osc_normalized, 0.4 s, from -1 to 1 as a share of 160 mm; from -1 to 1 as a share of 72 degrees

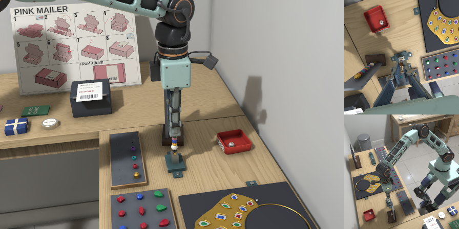R 596 58 118, -1 0 -100, -11 -99 1, 11. Base. Camera 404 -637 594, 22 82 -52, 96 -27 -2

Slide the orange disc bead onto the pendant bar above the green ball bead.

[0.000, 0.000, -0.002, 0.000, 0.000, 0.000, 0.68, 0.000, 0.000, 0.000]
